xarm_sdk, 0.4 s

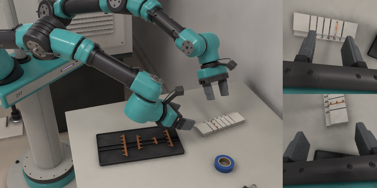R 868 12 86, 42 76 -50, 88 -48 0, 88. L 928 155 123, 50 -28 -82, -49 -87 0, 50. Camera 1265 -771 798, -48 66 -58, 81 59 0
right.set_servo_cartesian([868.3, 12.3, 86.3, -179.8, -59.9, 61.1])
right.set_gripper_position(794)
left.set_servo_cartesian([928.2, 155.3, 122.8, -179.9, -35.0, -29.1])
left.set_gripper_position(454)

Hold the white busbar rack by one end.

finish()
